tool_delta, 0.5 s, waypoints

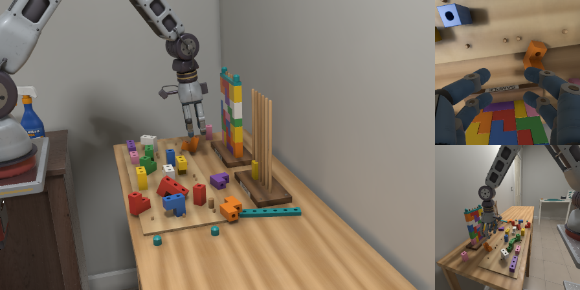R -82 452 1365, 10 99 3, -15 -1 99, 42, tips 18 -29 147, 18 29 147, -18 29 147, -18 -29 147. Camera 1386, -1 35 94, 100 4 0

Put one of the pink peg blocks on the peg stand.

R465659503501512508500t500500500i500501500m500500500r500500500
